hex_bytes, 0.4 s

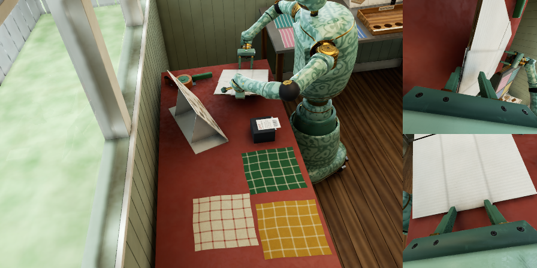R 144 1336 1959, -13 57 -81, -99 -1 15, 64. L 88 1217 1550, 9 78 61, 10 -62 78, 40. Base. Camera 1353, -8 70 71, 99 11 0

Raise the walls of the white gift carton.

8008008008008008006A68098567DE800800800A2E800800800
